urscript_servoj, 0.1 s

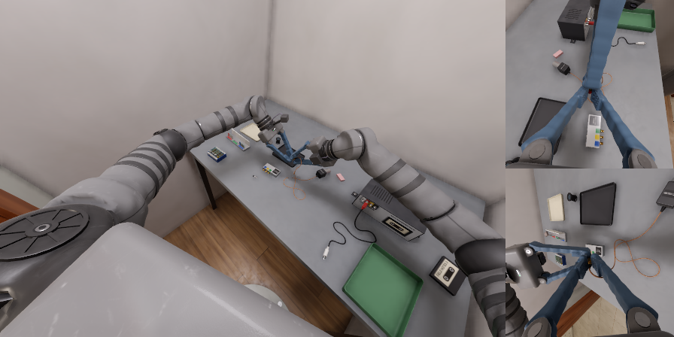R joints 63 22 -67 93 -132 70 54, 603 82 141, 28 62 -74, -9 -75 -66, 7. L joints 65 34 -63 70 -98 92 -111, 612 106 125, -10 -71 -70, -95 28 -14, 6. Camera 91 33 624, 60 28 -75, 42 -91 0
servoj([1.0955, 0.3804, -1.1654, 1.6154, -2.3118, 1.2253, 0.9464]) # right
rq_move(241) # right
servoj([1.1261, 0.5962, -1.0998, 1.2170, -1.7110, 1.6054, -1.9347]) # left
rq_move(242) # left

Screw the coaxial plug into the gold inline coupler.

servoj([1.0125, 0.3388, -1.0436, 1.6166, -2.4197, 1.3399, 1.5025]) # right
rq_move(243) # right
servoj([1.1249, 0.5962, -1.0988, 1.2162, -1.7104, 1.6044, -1.9356]) # left
rq_move(254) # left
